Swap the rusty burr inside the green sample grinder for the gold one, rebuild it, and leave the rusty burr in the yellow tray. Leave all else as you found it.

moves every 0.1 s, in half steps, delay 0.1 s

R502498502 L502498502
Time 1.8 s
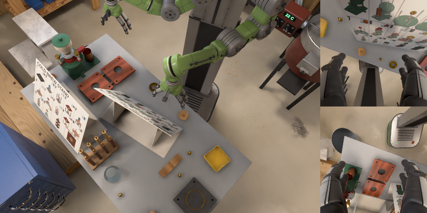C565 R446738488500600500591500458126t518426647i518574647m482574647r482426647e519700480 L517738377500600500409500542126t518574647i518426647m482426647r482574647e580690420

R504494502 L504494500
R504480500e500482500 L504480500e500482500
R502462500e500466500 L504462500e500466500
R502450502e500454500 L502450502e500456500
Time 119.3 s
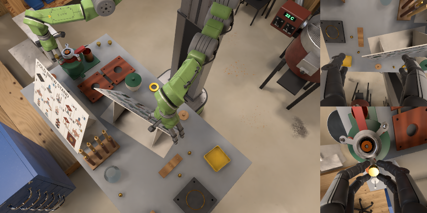C565 R368752446500600500530500405013t518485647i518514647m482515646r482485646e439691478 L511719334500600500430500572126t518574647i518426647m482426647r482574647e546676400

R504498502500618500500
R504498502500618500500
R502498500500618500500t500503500i500497500m500498500r500502500
R502498500500618500500t500505500i500495500m500496500r500504500
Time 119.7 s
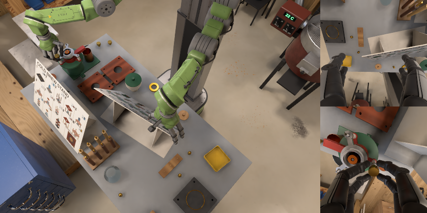C565 R368752446500600500455500410013t518485647i518514647m482515646r482485646e439692478 L511719334500600500430500572126t518574647i518426647m482426647r482574647e546676400

R502496500500618502500i500495500m500496500r500504500
R502498502500618500500t500505500i500494500m500495500r500504500
R502498502500610500500t500505500i500494500m500495500r500505500
R502498502500570500500t500505500i500494500m500495500
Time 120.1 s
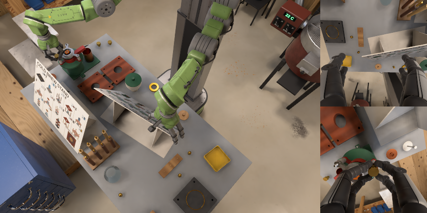C565 R368752446500600500401500485000t518492647i518508647m482510646r482490646e439692478 L511719334500600500430500572126t518574647i518426647m482426647r482574647e546676400

R502498502500526502500t500504500m500495500r500505500
R502498502m500496500r500505500
Rt500510496i500486494m500488495r500512495
R502500502500492500500t500525485i500466477m500468479r500532479
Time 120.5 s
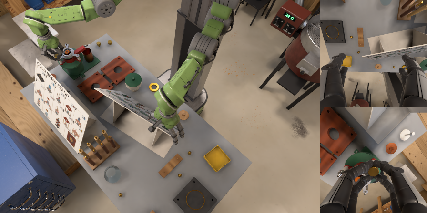C565 R368752446500600500400500497000t518494647i518506648m482506647r482493647e439692478 L511719334500600500430500572126t518574647i518426647m482426647r482574647e546676400

R502500502500452500500t500532478i500457465m500458467r500541468
R502498502500406500500t500534476i500455461m500457464r500543465
R502498500500384500500t500535474i500453457m500456461r500544461
R504498502500380500500t500537470i500450451m500454455r500547455
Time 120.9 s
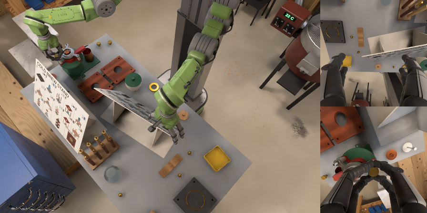C565 R368752446500600500418500443000t519496646i518505647m482504645r482495646e439692478 L511719334500600500430500572126t518574647i518426647m482426647r482574647e546676400

R504496502500380500500
R502498502500380500500r500547456
R502498500500382500500t499536471m500454456
R502496502500382500500
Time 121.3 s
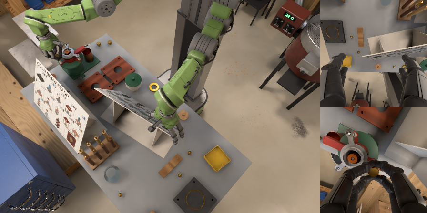C565 R368752446500600500491500400000t519497646i518505647m482504645r482495645e439692478 L511719334500600500430500572126t518574647i518426647m482426647r482574647e546676400

R502498502500380500500
R502498502500380500500
R502498500500380500500
R502498500500380500500
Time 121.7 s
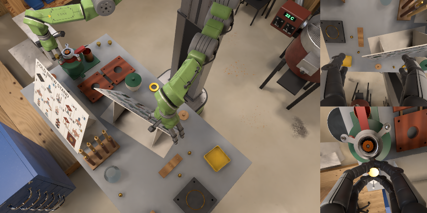C565 R368752446501600500572499430000t519497646i518505647m482504645r482495645e439690478 L511719334500600500430500572126t518574647i518426647m482426647r482574647e546676400

R502498502500380500500
R502498502500380502500
R502498502500380502500
R502498502500380500500
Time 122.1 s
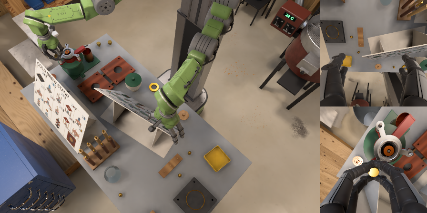C565 R368752446500600500599500512000t519497646i518505647m482504645r482495645e439689478 L511719334500600500430500572126t518574647i518426647m482426647r482574647e546676400

R502498500500380500500
R502498500500380500500
R504498502500382500500
R504498502500382500500
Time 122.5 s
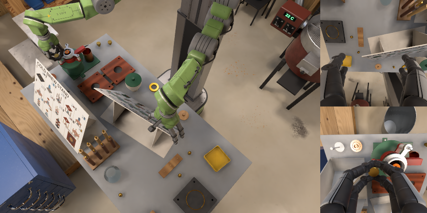C565 R368752446500600500554499584000t519497646i518505647m482504645r482495645e439687478 L511719334500600500430500572126t518574647i518426647m482426647r482574647e546676400

R502498500500380500500
R502498500498380500500e498496500
R502498502498380500500
R502498502500380500500
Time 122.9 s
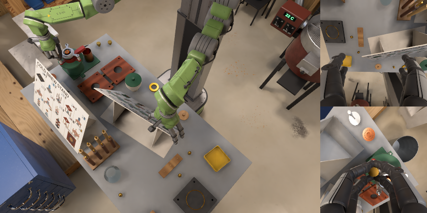C565 R368752446500600500469500595000t519497646i518505647m482504645r482495645e439686478 L511719334500600500430500572126t518574647i518426647m482426647r482574647e546676400

R504498502500380500500
R502496500500388500500
R502486500500430500500
R502476500
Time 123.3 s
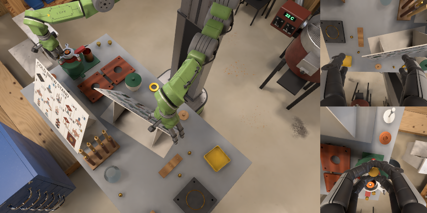C565 R368751446500600501413500549000t519497646i518505647m482504645r482495645e439684478 L511719334500600500430500572126t518574647i518426647m482426647r482574647e546676400

R502472502t500534474i500452456m500456460r500545460
R502474502500500500500t500530480i500457465m500461469r500540469
R504484502t500530478i500456463m500460467r500541467
Rt499533475i500453458m500457462r500544462
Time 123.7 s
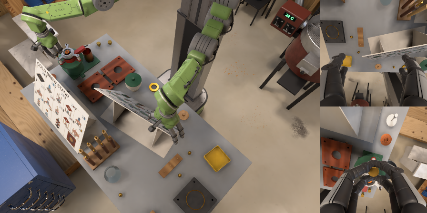C565 R368747446500600500412500547000t519497646i518505647m482504645r482495645e439683478 L511719334500600500430500572126t518574647i518426647m482426647r482574647e546676400

Rt499536471i500450452m500454456r500547456
R502496500
R504496502500504500500
R509494513500518502500
R517492526500540502500
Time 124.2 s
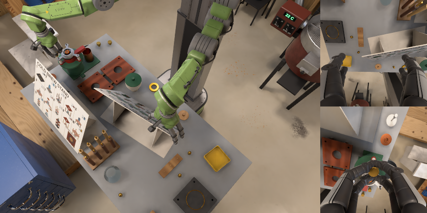C565 R369746446500600500413500550000t519497646i518505647m482504645r482495645e440684478 L511719334500600500430500572126t518574647i518426647m482426647r482574647e546676400

R530492541498568500500
R539496554500588500500
R544500561500600498500
R546500563500604498500
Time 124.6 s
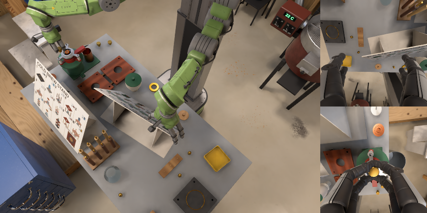C565 R375745455499600500451500587000t519497646i518505647m482504645r482495645e448691485 L511719334500600500430500572126t518574647i518426647m482426647r482574647e546676400

R544500563500606498500
R544500563500606498500
R544500563502606498500
R544502563502606498500
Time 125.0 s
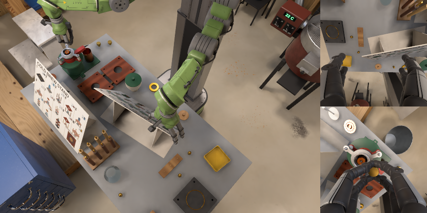C565 R384745469500600499526501596000t519497646i518505647m482504645r482495645e458698492 L511719334500600500430500572126t518574647i518426647m482426647r482574647e546676400

R542512561500608498500
R540524558500608498500
R539534556502606498500
R537540554502606498500
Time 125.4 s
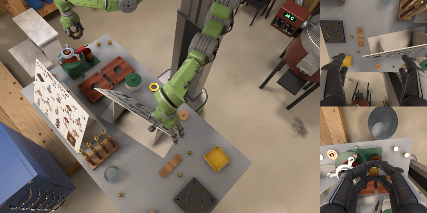C565 R393749481500600500587501549000t519497646i518505647m482504645r482495645e468705498 L511719334500600500430500572126t518574647i518426647m482426647r482574647e546676400

R537542552500604500500
R537542550500604500500
R535542550500606498500
R537542552502606498500
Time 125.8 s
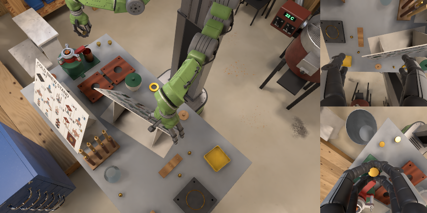C565 R400758492500600500596500473000t519497646i518505647m482504645r482495645e476711501 L511719334500600500430500572126t518574647i518426647m482426647r482574647e546676400

R537542552502606500500
R535542552500606500500
R535542550500606500500
R537542550502606500500
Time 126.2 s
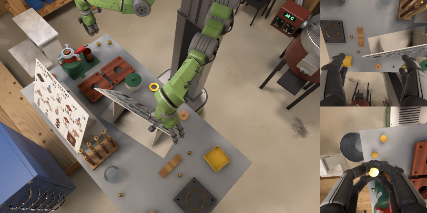C565 R407766502500600500557500418000t519497646i518505647m482504645r482495645e483715503 L511719334500600500430500572126t518574647i518426647m482426647r482574647e546676400

R537542550502604500500
R535542550500604500500
R532548545500594500500
R526554539500580500500
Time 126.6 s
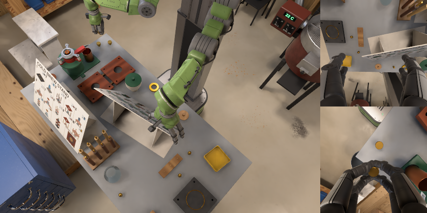C565 R415777514500600500474500403000t519497646i518505647m482504645r482495645e492718503 L511719334500600500430500572126t518574647i518426647m482426647r482574647e546676400

R518560524500548500500
R507558509
R504544500502502500500
R500524500
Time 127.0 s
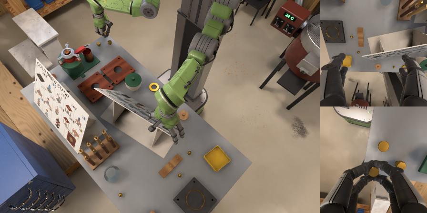C565 R418788518501600499448500415000t519497646i518505647m482504645r482495645e493718503 L511719334500600500430500572126t518574647i518426647m482426647r482574647e546676400

R500508500
R504502500
hold
hold
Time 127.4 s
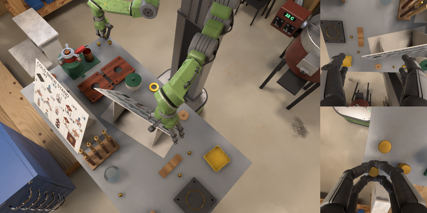C565 R418792518501600500448500415000t519497646i518505647m482504645r482495645e493719503 L511719334500600500430500572126t518574647i518426647m482426647r482574647e546676400

hold
hold
R500500500
R500502500
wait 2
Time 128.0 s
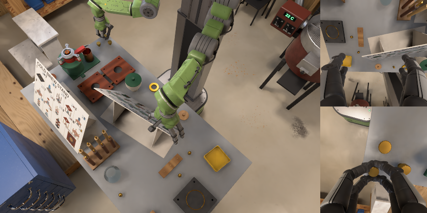C565 R418792518500600500448500415000t519497646i518505647m482504645r482495645e493719503 L511719334500600500430500572126t518574647i518426647m482426647r482574647e546676400

Rt500535472m500454457r500547457
R500504500t500525481i500461468m500464471r500537471
R500506500t500503495i500488490m500491492r500511492
R502506500t499486501i500511499m500513501r500489501
Rt499485502i500514501m500515502r500486502
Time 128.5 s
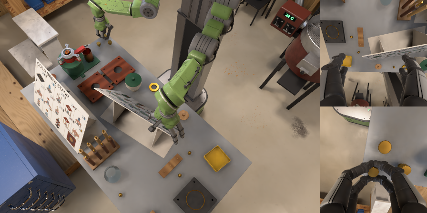C565 R418792517500600500448500415000t519493644i518505644m482506644r482494644e492719503 L511719334500600500430500572126t518574647i518426647m482426647r482574647e546676400

hold
Rt500494501i500509502
Rm500503500r500497500
hold
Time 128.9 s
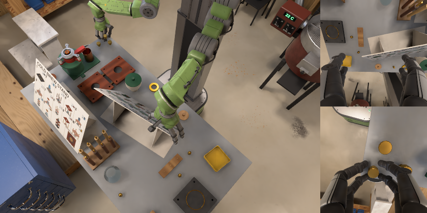C565 R418793517501600500448500415022t518481647i518519647m482519647r482481647e492719503 L511719334500600500430500572126t518574647i518426647m482426647r482574647e546676400

hold
hold
R500498502
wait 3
R502476500
